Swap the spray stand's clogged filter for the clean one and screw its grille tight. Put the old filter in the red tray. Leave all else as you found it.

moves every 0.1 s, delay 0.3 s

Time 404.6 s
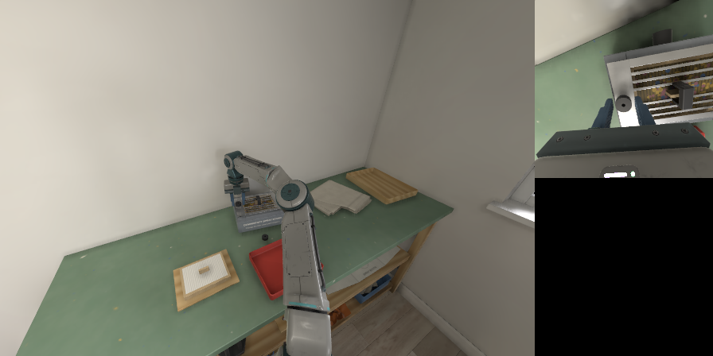C530 R467640433500600500600500503038e521582364

R501500500500561500500
R500500500499561500500
R500500499499561500500
R500499500500560500500e495493497
R501500500500560500500
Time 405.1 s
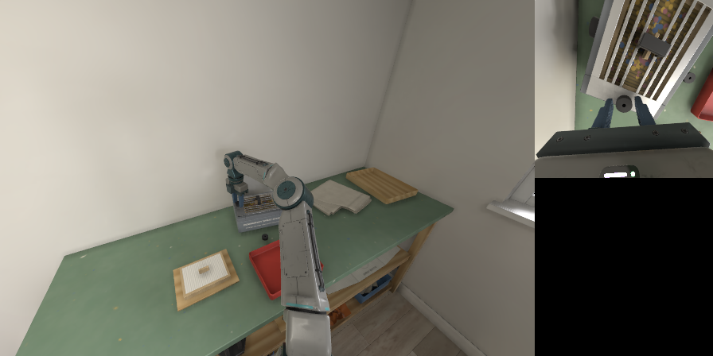C530 R467640433500600500552500414038e518578362

R500500500500561500500
R499500499500561500500
R499500499500561500500e493494497
R501500500499561500500
R501500501499561500500
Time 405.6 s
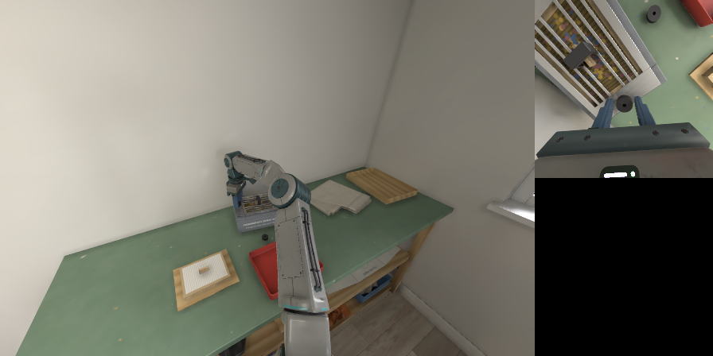C530 R467640433500600500451500413038e515573360

R500499500500560500500
R500499499500560500500
R500500499500561500500e492493496
R500500501500552500500
R499500500500535500500
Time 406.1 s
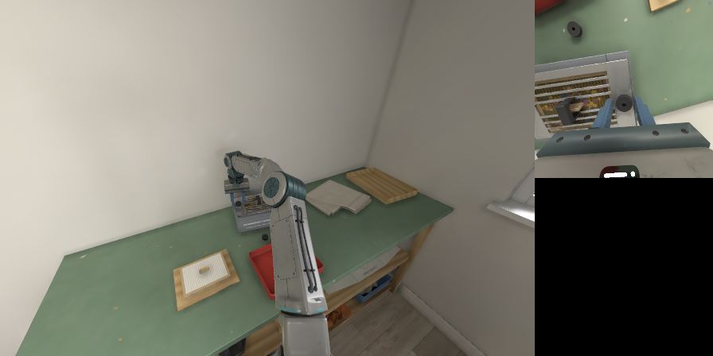C530 R467640433500600500400500500038e510570357

R500500500500518500479
R500500500500507500500
hold
R500500500500500500500
R500500500500487500500
